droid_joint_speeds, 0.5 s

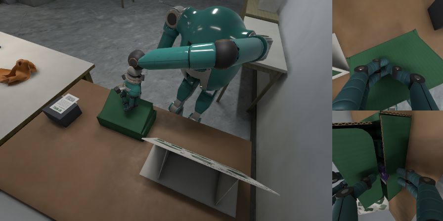R joints 25 14 2 127 -144 80 -6, 500 -136 83, 65 50 -58, -57 -19 -80, 44, tips 0 -33 145, 12 27 147, -12 28 146. L joints 124 22 -102 69 -83 62 -24, 592 -77 140, 32 -4 -95, -12 -99 0, 0, tips 0 3 140, 12 -5 147, -12 -3 145. Torso joints 438. Base. Camera 851 311 702, -52 -34 -78, -64 76 9

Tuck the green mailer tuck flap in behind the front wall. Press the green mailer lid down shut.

[-0.07, 0.01, 0.00, 0.06, 0.01, -0.01, -0.01, 0.61, 0.000, -0.002, 0.001, 0.000, 0.000, 0.000, 0.000, 0.000, 0.000, 0.03, 0.06, -0.09, 0.28, -0.25, -0.18, 0.23, 1.00, 0.000, -0.011, -0.006, 0.000, 0.012, -0.005, 0.000, 0.009, -0.003, -0.001, 0.000, 0.000, 0.000]
